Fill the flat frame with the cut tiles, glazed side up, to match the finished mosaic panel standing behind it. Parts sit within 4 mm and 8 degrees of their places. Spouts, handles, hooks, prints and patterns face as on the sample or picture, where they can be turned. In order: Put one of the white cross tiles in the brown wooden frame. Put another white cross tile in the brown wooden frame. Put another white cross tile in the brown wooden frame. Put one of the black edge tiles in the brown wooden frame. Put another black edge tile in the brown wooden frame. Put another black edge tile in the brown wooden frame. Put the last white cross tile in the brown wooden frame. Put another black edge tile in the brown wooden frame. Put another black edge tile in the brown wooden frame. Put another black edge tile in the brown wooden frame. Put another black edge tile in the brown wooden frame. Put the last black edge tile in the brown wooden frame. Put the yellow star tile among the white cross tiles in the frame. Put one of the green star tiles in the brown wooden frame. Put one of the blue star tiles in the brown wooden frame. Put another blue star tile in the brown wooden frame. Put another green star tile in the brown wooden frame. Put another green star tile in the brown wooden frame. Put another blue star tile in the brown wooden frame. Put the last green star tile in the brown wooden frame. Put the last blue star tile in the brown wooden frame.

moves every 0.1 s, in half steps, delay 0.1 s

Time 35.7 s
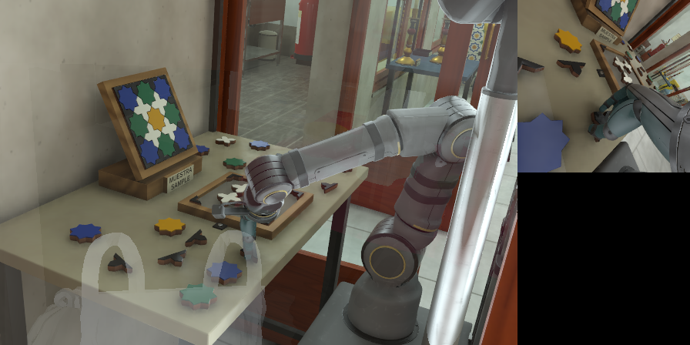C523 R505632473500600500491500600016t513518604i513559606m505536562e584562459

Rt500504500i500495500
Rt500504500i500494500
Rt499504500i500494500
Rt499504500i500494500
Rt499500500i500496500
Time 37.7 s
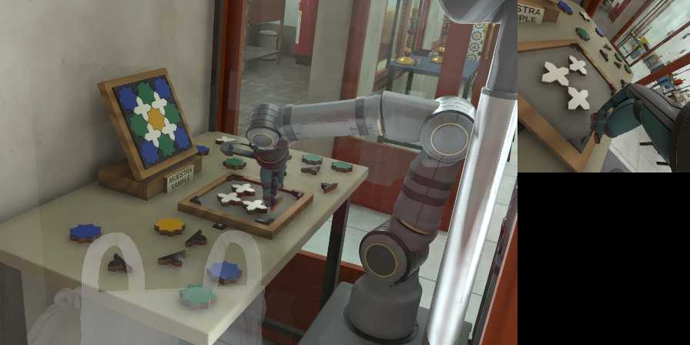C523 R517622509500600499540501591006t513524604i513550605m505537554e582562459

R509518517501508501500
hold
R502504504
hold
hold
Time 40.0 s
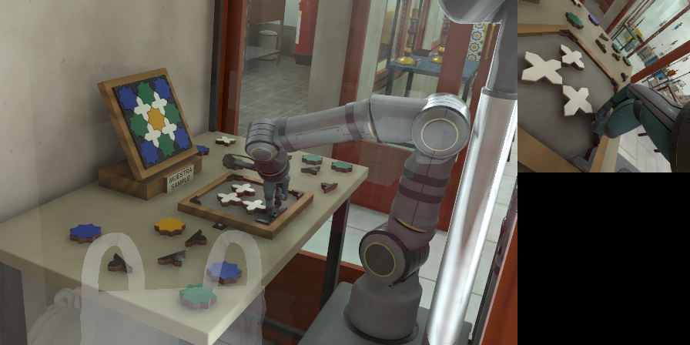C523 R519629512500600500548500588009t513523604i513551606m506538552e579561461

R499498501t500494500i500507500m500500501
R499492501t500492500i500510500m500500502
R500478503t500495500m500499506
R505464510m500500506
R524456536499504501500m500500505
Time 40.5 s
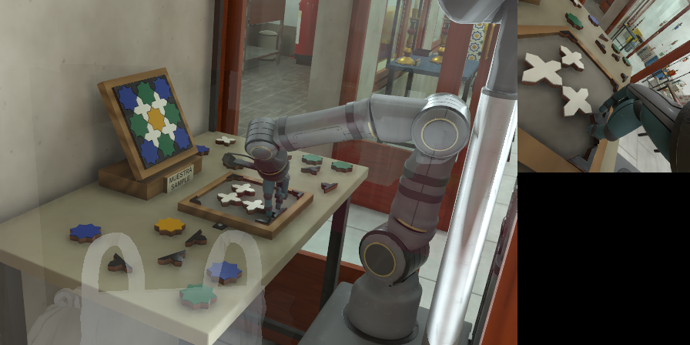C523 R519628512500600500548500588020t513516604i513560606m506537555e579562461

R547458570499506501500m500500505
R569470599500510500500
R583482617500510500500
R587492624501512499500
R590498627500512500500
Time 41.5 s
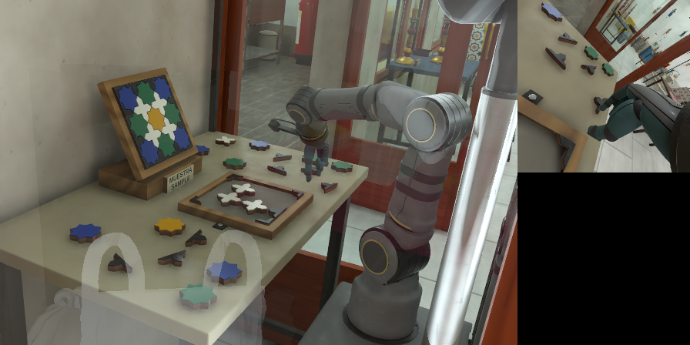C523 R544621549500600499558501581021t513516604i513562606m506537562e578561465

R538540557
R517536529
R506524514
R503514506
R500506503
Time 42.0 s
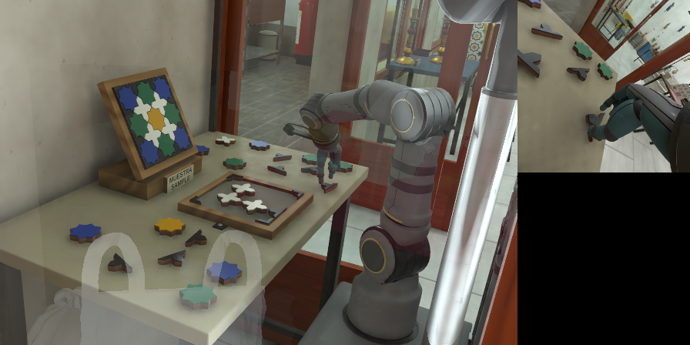C523 R552628561499600500561501579021t513516604i513562606m506537562e574561471

hold
hold
hold
R500510500501500499500t500505500i500494500
R500518500
R499522499t500505500i500494500
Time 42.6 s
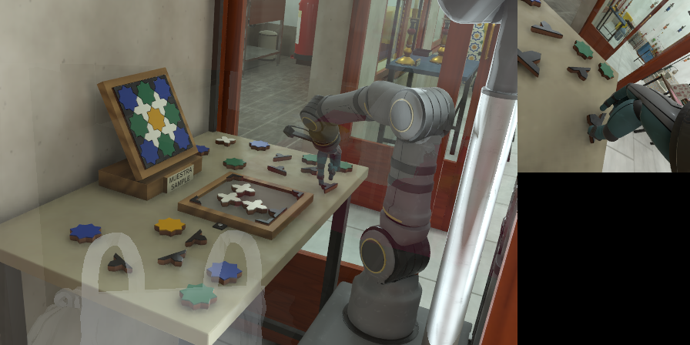C523 R552629561499600500561500579020t513516604i513561606m506537562e574561471

R497518500t500504500i500493499
R499512501t500504500i500493500
R499506501t500504500i500494500
Rt500504500i500495500
Rt500500499i500498499
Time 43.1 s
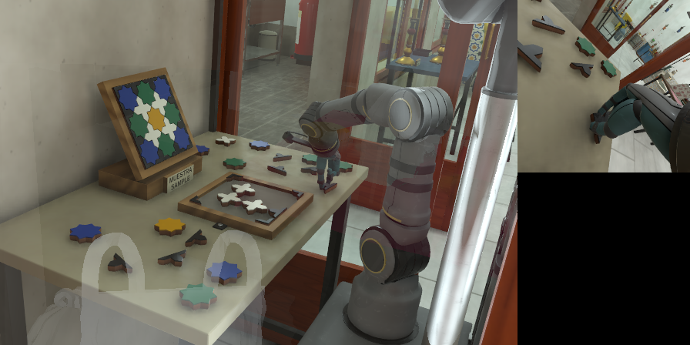C523 R552632561500600501561500579009t513523604i513552606m506537562e573561472

Rt500504499i501494498
R500498500t501508498i502490497m500500497
R500482500t501511497i502489496
R497462497t501511497
R482442478499498499500t501512497m500500497
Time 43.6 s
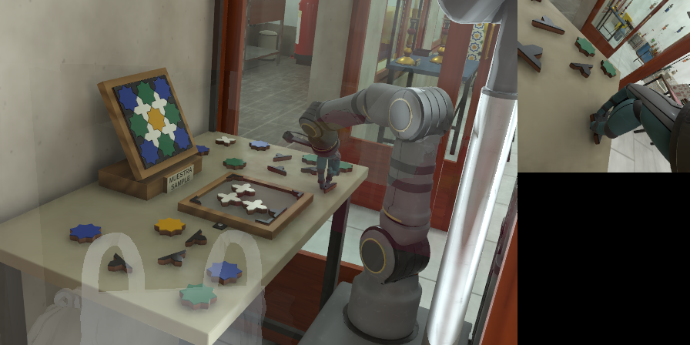C523 R552631561500600501561500579007t513523604i514549605m506537560e573561472

R461432453500494500500
R439440425500488500500m500500497
R423458404500484500500
R415480392499482499500
R411492388499482499500t501511497m500500498
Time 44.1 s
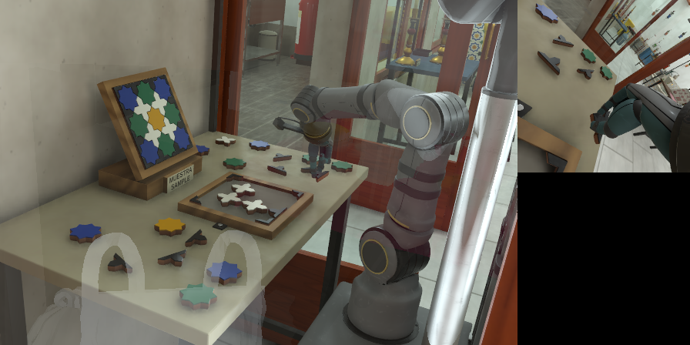C523 R543621549500600501556499583007t513524604i514549605m506537556e577561465

R412504389499482499500
R418510394500484500500
R437520418499488501500m500500498
R457524444499492501500
R476524473
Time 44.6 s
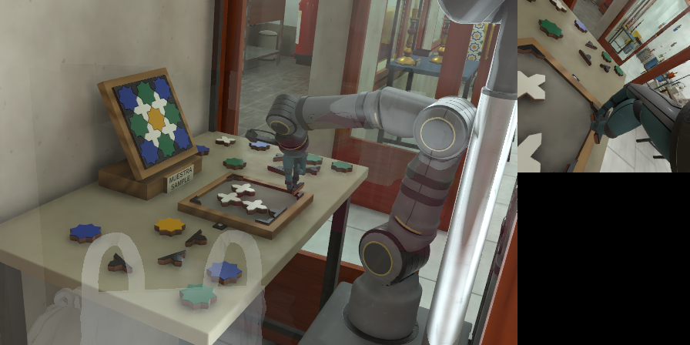C523 R528622529500600501547499588007t513524604i514549605m506537554e581562460

R485518486
hold
hold
hold
hold
R500504503499504499500
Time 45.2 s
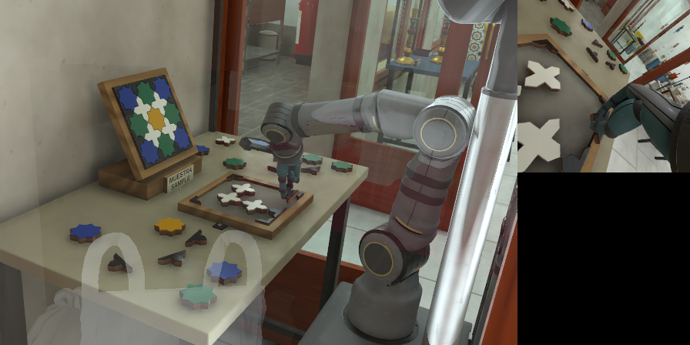C523 R526625526500600501546499589007t513524604i514549605m506537553e581562460

R502508504499508499500
R502516504
R500520503
R500522500
R500518500
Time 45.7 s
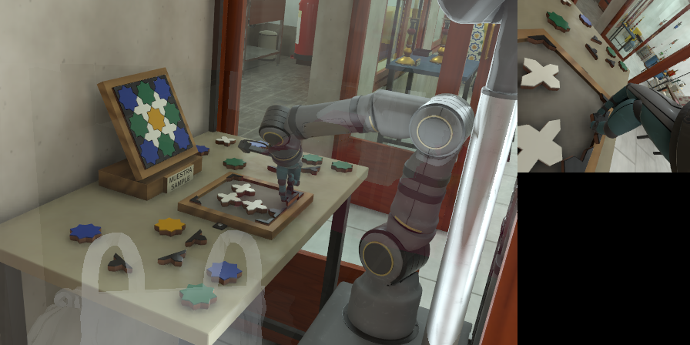C523 R526627527500600500549500587007t513524604i514549605m506537553e580562461

R500512500
R499508501
hold
hold
hold
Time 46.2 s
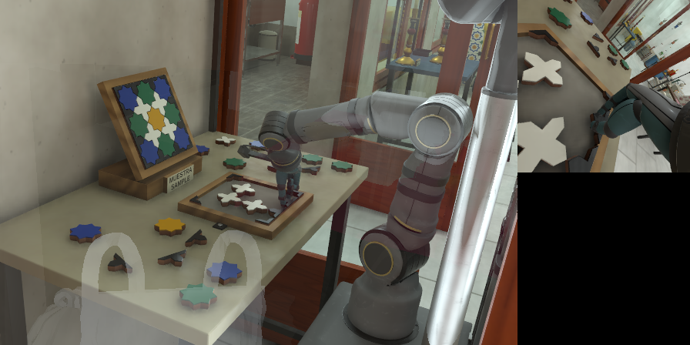C523 R526629526501600500549500587007t513524604i514549605m506537553e579561462

hold
Rt501506499i501495499
Rt500499500i500499500
Ri500501500
Rt500498500i500501500
Rt500498500i500502500
Rt500497500i500503500
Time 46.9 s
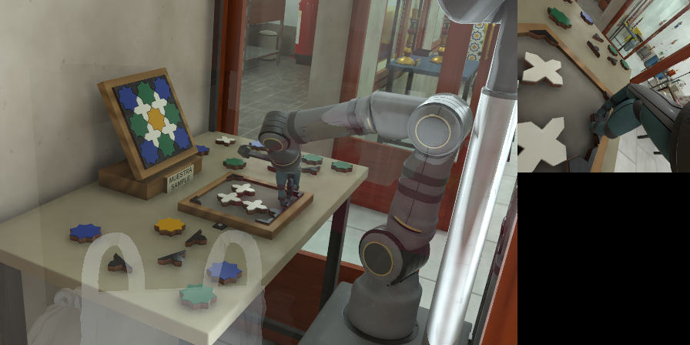C523 R526629526500600500549500587010t513522604i514551606m506537553e579561462

R500498503t500492500i499510500m500500503
R500494503t500494500i499510500
R499478501t500497500m500500505
R494464495499498501500m500500505
R468456470499486501500m499500505
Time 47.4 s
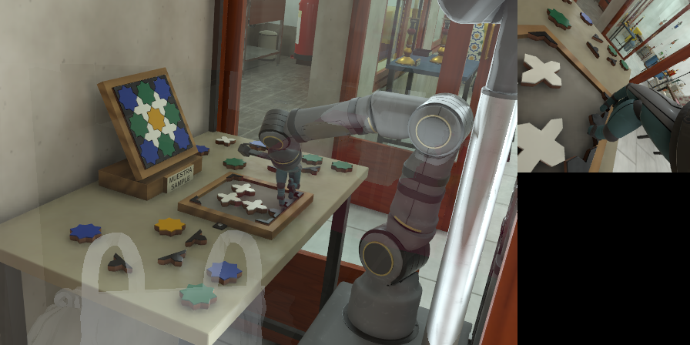C523 R526628527500600500549500587021t513516604i513562606m506537557e579561461

R438458443499472501500m499500504
R410470420500460500500
R396482407500454500500
R388492400500452500500
R388498397500450500500
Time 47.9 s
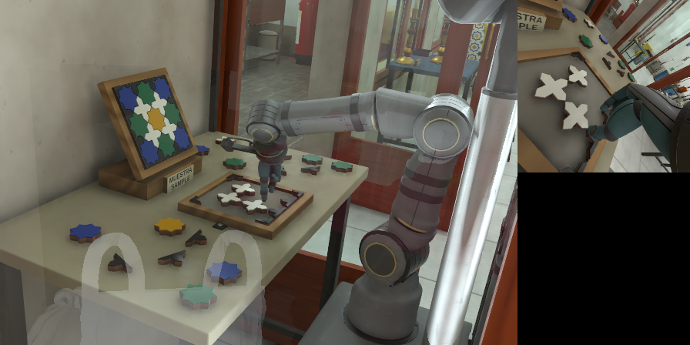C523 R513621514500600500530500596021t513516604i513562606m505537562e580562461

R387500396499450501500
R388500397499450501500
R387500398499450501500
R387500398499450501500
R385500397499450501500
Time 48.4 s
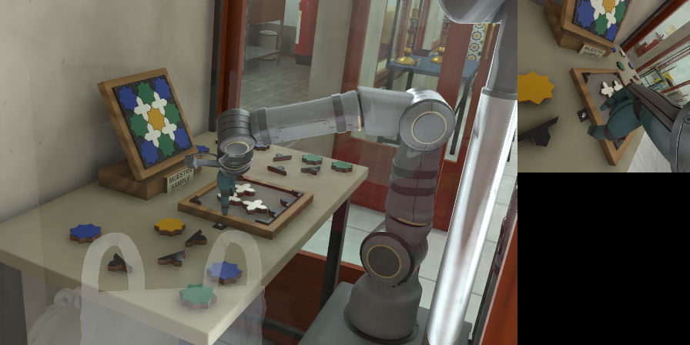C523 R491621494500600500496500600021t513516604i513563606m505537562e573561466

R387500396499450501500
R387500396499450501500
R388500397499448501500
R387502398499448501500
R387504398499450501500
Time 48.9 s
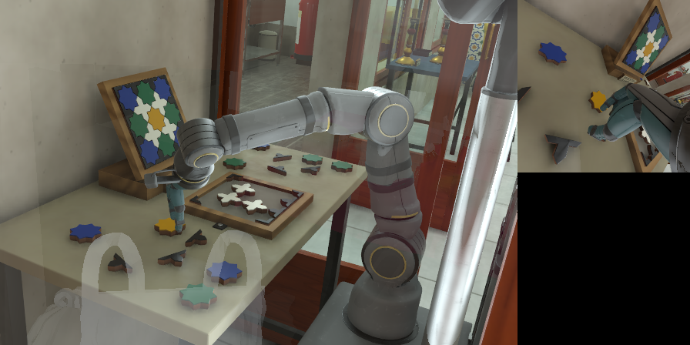C523 R469621473500600500463500593021t513516604i513563606m505537562e557563472

R390514401499452501500
R399524409499456501500
R424536432499466501500
R452540458500478503500
R477534481500488503500
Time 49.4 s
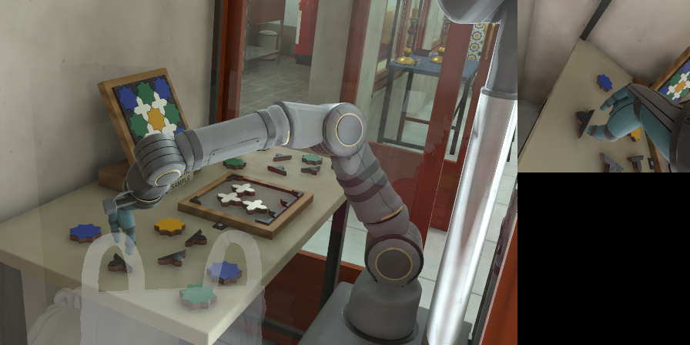C523 R450625455501600499438501578021t513516604i513563606m505537562e539571473

R490524493
hold
hold
hold
hold
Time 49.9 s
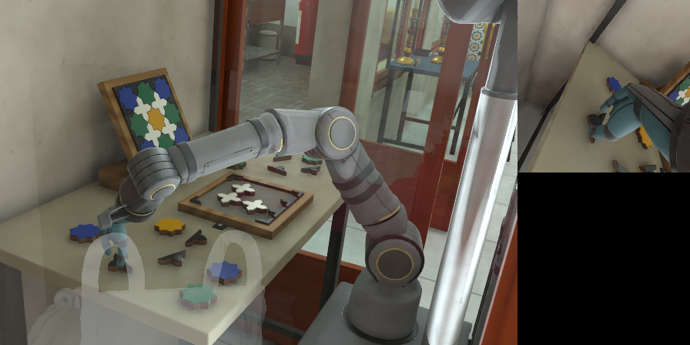C523 R448629453499600499435500576021t513516604i513563606m505537562e536572472

hold
hold
hold
R502498504
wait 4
R500508500t500505500i500494500
R500518500501500499500
R501522499t500505500i500494500
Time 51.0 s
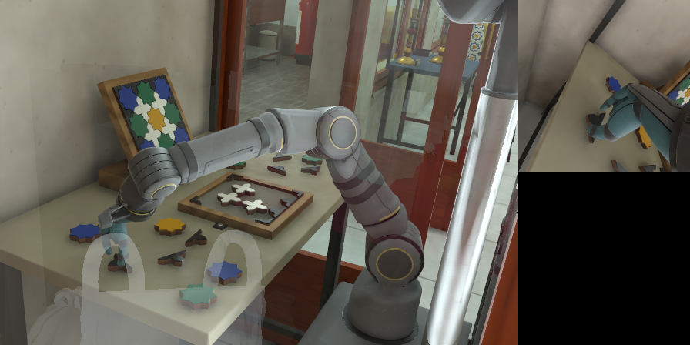C523 R448629453499600499435500576020t513517604i513562606m505537562e536572473

R500520500t500504500i500493500
Rt500504500i500494500
Rt500504500i501493500
Rt500504500i501493500
Rt500502500i500498499
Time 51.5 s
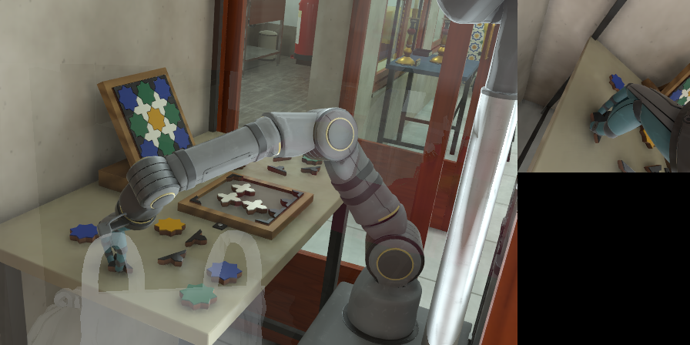C523 R448632453500600500435500576009t513523604i513552606m505537562e535573472

Rt500503499i500495498
R500496500t500508498i501491497m500500498
R501480501t501511497i502488496
R503460506500498500500t501511497i502489496m501500497
R518440528500494500500t501512496i502489496m501500497
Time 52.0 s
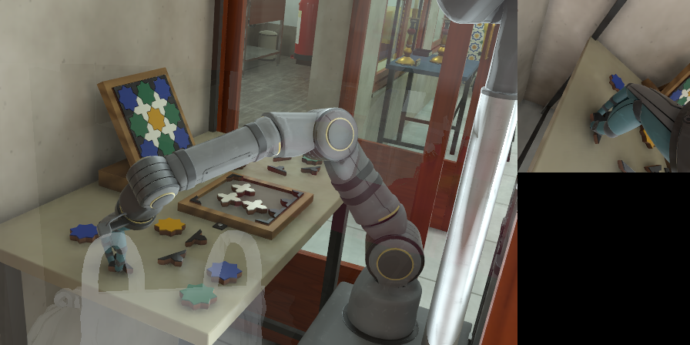C523 R448632453500600500435500576007t513524605i513550605m505537561e535573472

R535432554500490500500
R556440587500488500500t501512497m500500497
R571458606500484500500
R581478618500482500500
R586492623500482500500m500500498
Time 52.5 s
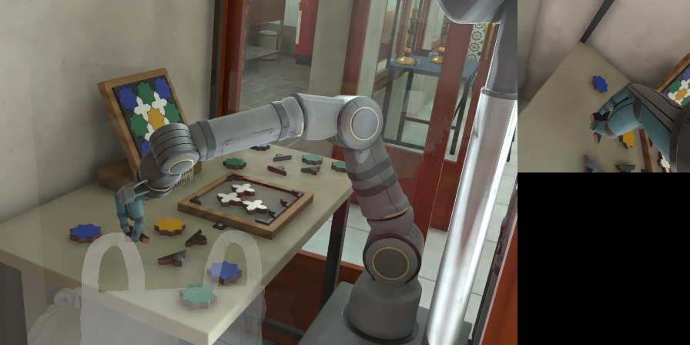C523 R454621464500600500430500572006t513524604i513549605m506537557e548566475

R588498622500482500500
R588500622500484500500
R590498621500484500500m500500498
R591498619500486500500
R593498618501486499500
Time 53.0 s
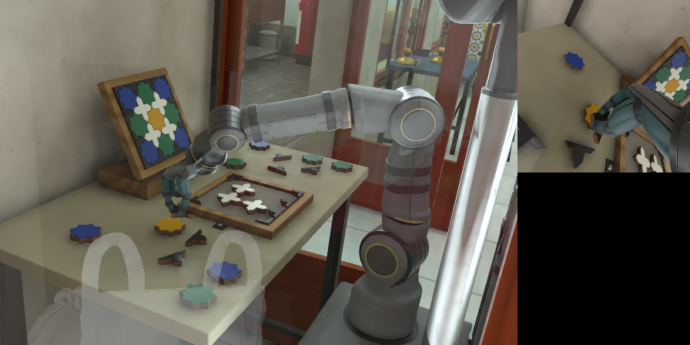C523 R471620487500600500422500563006t513524604i513549605m506537555e571561467

R595498615501486499500
R597498614501484499500
R599498613500484500500
R599500613500486500500
R601500612500488500500
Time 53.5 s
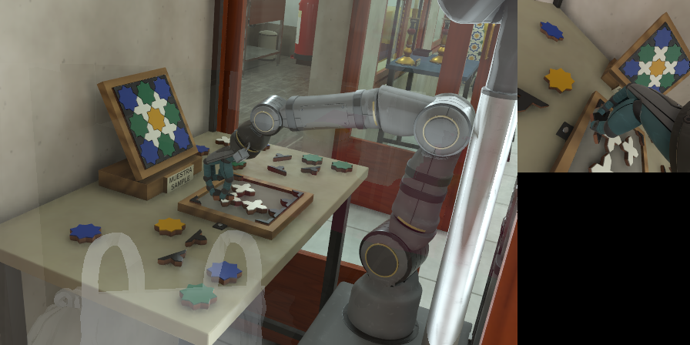C523 R490620510500600500416500555006t513524604i513549605m506537554e582562462

R602500611501488499500
R605502608501488499500
R603506603500490497500e502498515
R599512596501490499500e495498517
R575520575
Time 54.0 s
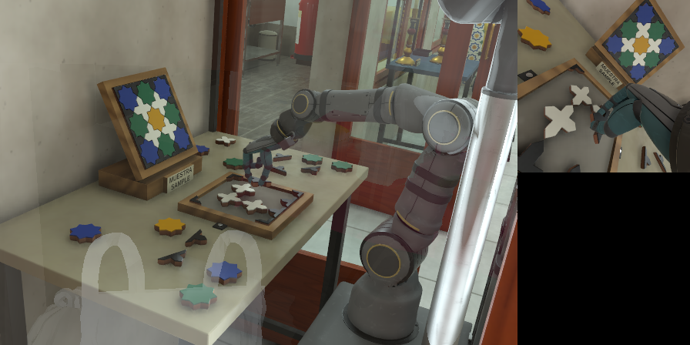C523 R509620531499600500412499548006t513524604i513549605m506537553e587562464

R552524550
R527522527
R513516515
hold
hold
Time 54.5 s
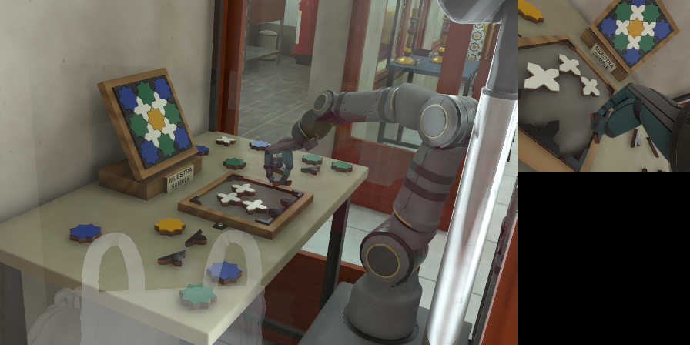C523 R520624541500600500411499545006t513524604i513549605m506537553e585562467

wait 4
R497502500
hold
R497502500499498499500
hold
hold
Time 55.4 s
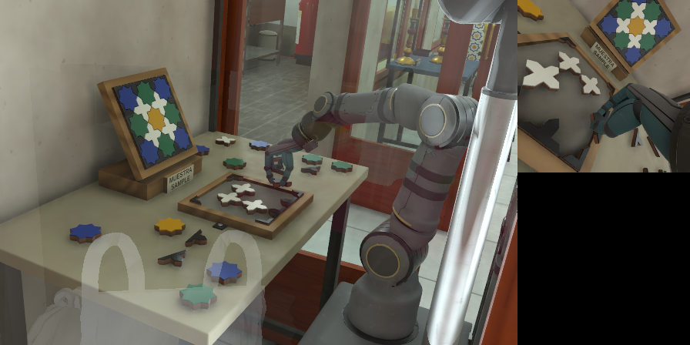C523 R520625541500600500411500545006t513524604i513549605m506537553e585562467

R500500500500500500500t502512497i501490497m500501499
hold
R500502500500502500500
R500504503501506501500
R499510504501508501500
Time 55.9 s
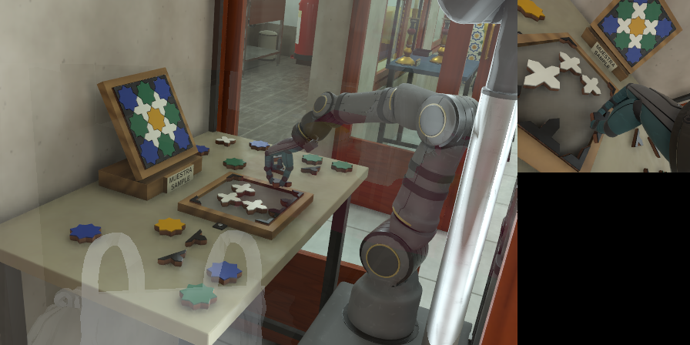C523 R520625541500600500411500545007t514525604i513550606m506538553e585562467

R500518503
R499522501500504500500
R499522501
R499516501
R499512501i502488496
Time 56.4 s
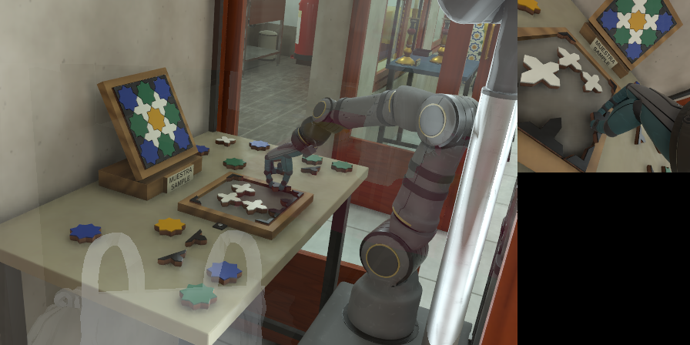C523 R520628542500600501412499548007t514525604i513551606m506538553e585562467

hold
hold
hold
hold
Rt500506498i501494498
Rt500501500i500499500
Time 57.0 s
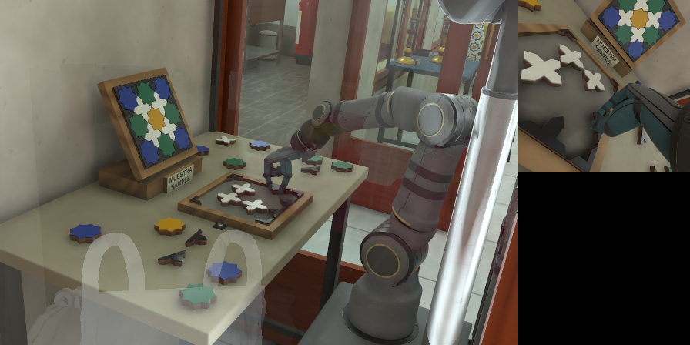C523 R520629542500600501412499548007t514525604i513550606m506538553e584562468

Rt500499500i500501500
Rt500499500i500502500
Rt501498500i500502500
Rt500497500i499503500
R500498500t500492500i500510500m500498503
R500494500t499487500i500514499m500499503
R500484500t499488500i500513499m500500505
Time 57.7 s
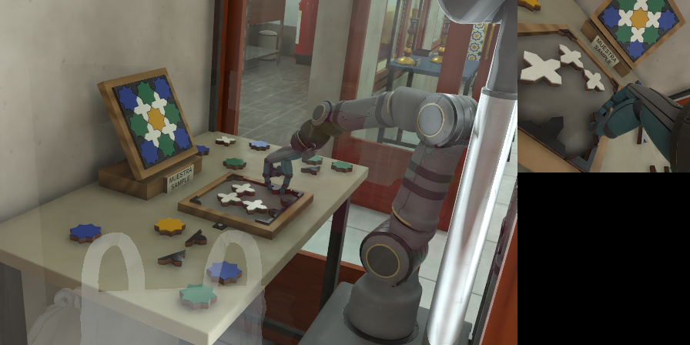C523 R520629542500600501412499548014t514520605i512556606m506538553e584562468

R499472501499500499500t499493500m500500505
R493452505m500500505
R488438508m500500504
R479448511m500500503
R474466514
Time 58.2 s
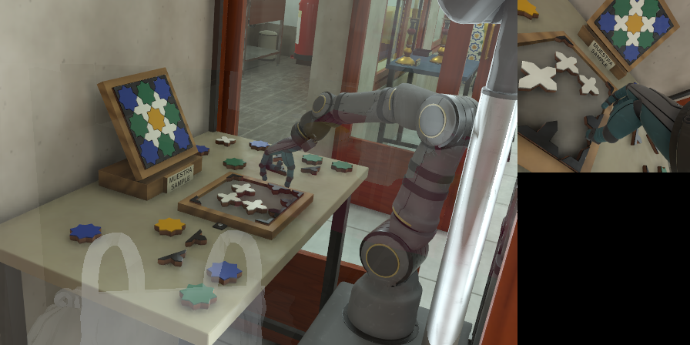C523 R520623542500600500412500548031t512510605i512568605m506537560e585562467

R475486512
hold
R490498505
hold
hold
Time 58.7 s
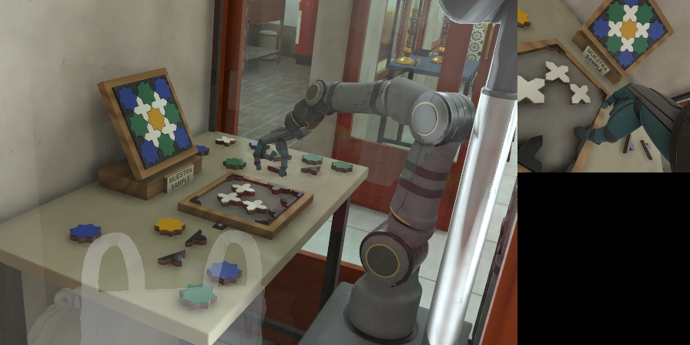C523 R516619544500600500412500548031t512509605i512568605m506537562e582561469

hold
hold
B500497500
B501488500
B503474500
B504459500
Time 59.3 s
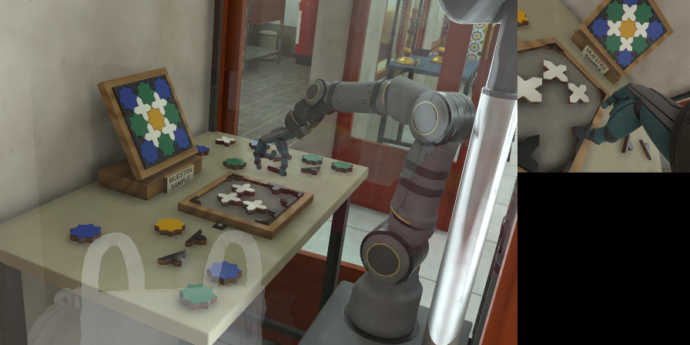C523 R517619546500600500412500548031t512509605i512568605m506537562e583561470

B505447500
B505439500
B506434500
B507433501
B507435501
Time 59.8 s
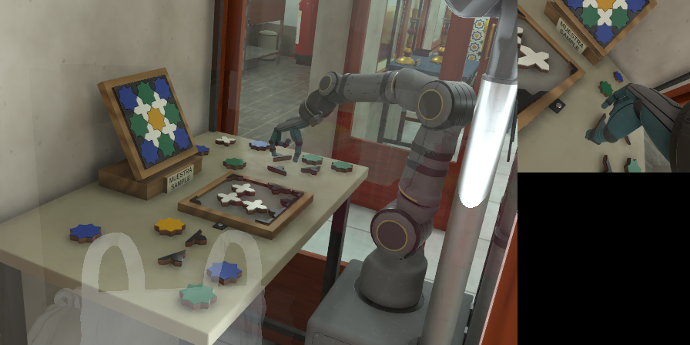C523 R527619572500600500412500548031t512509605i512568605m506537562e592561494

B506440500
B504448500
B503460500
B502474500
hold
